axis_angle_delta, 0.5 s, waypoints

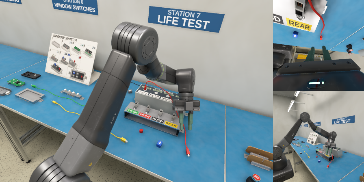R 498 -270 957, -53 -26 -81, 44 -90 0, 26. Base. Camera -61 -261 1498, 75 32 -57, 42 -91 4

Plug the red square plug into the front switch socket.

position: -2.5 -3.4 -5.2; rotation: 0.04 -0.07 -1.00 8.3
base: 0.0 0.0 0.0
